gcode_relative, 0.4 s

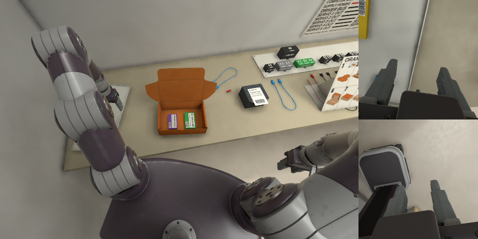R 234 -351 191, 1 -1 -100, -1 -100 1, 38. L 383 437 120, 0 -2 -100, 14 -99 2, 63. Base. Camera 5 15 827, 47 10 -88, 22 -98 0

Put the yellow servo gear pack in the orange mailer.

T2 G91 G1 X-15.2 Y108.6 Z-6.7 A-0.5 B-0.1 C-5.7 S63.4
